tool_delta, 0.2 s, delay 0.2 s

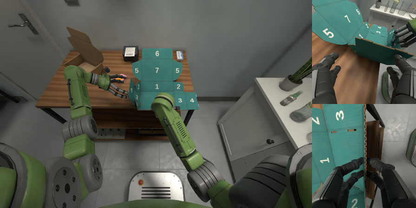R 27 640 386, 0 90 44, 1 44 -90, 0, tips 18 -5 146, 18 7 146, -18 7 145, -18 -5 146. L -190 574 509, 81 56 17, 28 -11 -95, 126, tips 18 77 143, 18 -68 147, -18 -68 147, -18 69 147. Base. Head 0 56. Camera 1479, 0 83 56, 100 0 0

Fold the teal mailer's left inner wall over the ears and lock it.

R499493500475499500500t500524485i500462473m500465476r500538473 L508462525493524464500t500495503i500500500m500500500r500500500 E500500
